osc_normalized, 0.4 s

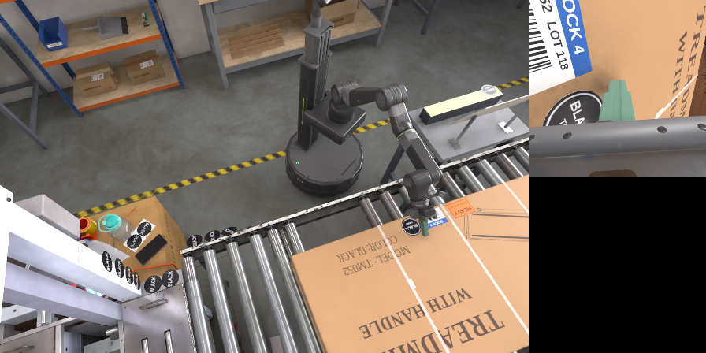R 771 -461 895, 63 -35 -69, 60 -34 72, 0. Base. Camera 664 -1189 2158, -38 34 -86, 74 67 -6

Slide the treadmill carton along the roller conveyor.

[0.008, -0.006, -0.140, 0.000, 0.000, 0.000, 1.00, 0.000, 0.000, 0.000]
